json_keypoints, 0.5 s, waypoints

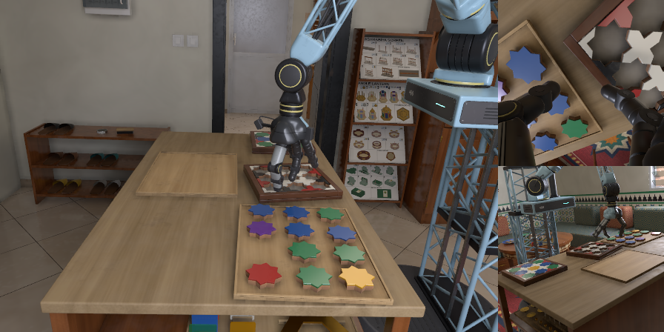R 581 210 82, 0 0 -100, -53 -85 0, 57, tips 0 -41 176, 30 124 157, 0 39 178, -30 124 157. Base. Camera 680 1173 466, 0 -94 -34, -100 -2 4
{"arm": {"points": [581.1, 210.3, 201.9, 601.6, 242.8, 81.8, 560.9, 177.1, 81.9], "thumb": [0.0, -41.5, 176.1], "index": [30.3, 124.5, 157.0], "middle": [0.0, 39.1, 178.1], "ring": [-30.3, 124.3, 157.4]}, "base": [0.0, 0.0, 0.000]}

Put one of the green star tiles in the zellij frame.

{"arm": {"points": [565.4, 394.1, 199.5, 563.5, 432.4, 79.4, 566.0, 355.2, 79.6], "thumb": [0.0, -42.1, 176.0], "index": [30.3, 124.4, 157.2], "middle": [0.0, 38.8, 178.1], "ring": [-30.3, 124.6, 157.1]}}
